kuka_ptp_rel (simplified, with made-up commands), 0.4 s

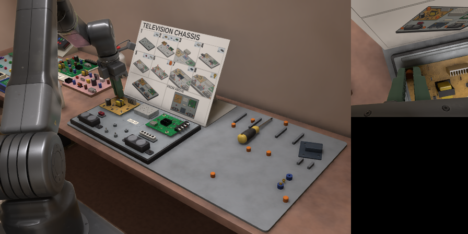R joints -44 59 62 -6 55 56, 579 390 749, 11 -1 -99, -14 -99 0, 11. Torso joints 351. Base. Camera -167 -620 1355, 61 61 -50, 68 -73 -7

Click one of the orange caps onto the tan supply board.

PTP_REL {A1 0.03, A2 -1.28, A3 -0.18, A4 0.25, A5 1.50, A6 -0.34}
GRIP(0.5)
